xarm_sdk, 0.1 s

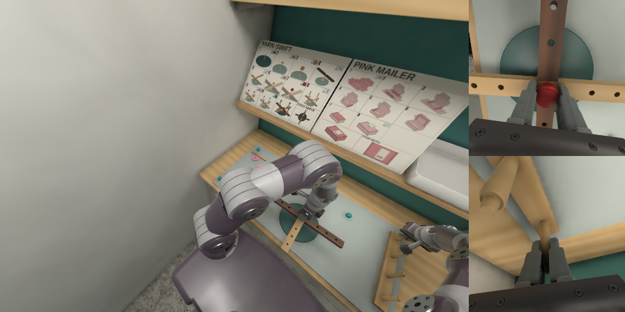R 648 -345 80, 43 -6 -90, 16 99 1, 13. L 415 14 92, 0 0 -100, 100 -5 0, 32. Base. Camera 0 55 813, 47 46 -75, 70 -72 0
right.set_servo_cartesian([648.4, -345.3, 80.2, 179.4, 26.0, 170.6])
right.set_gripper_position(122)
left.set_servo_cartesian([415.2, 13.9, 91.6, 180.0, -0.2, 87.2])
left.set_gripper_position(293)
base.move(0.0, 0.0, 0.0)

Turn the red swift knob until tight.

right.set_servo_cartesian([648.4, -345.6, 80.2, 179.3, 26.0, 170.6])
right.set_gripper_position(0)
left.set_servo_cartesian([415.9, 12.1, 91.8, 180.0, -0.2, 56.7])
left.set_gripper_position(5)
base.move(-0.1, 0.2, 0.0)
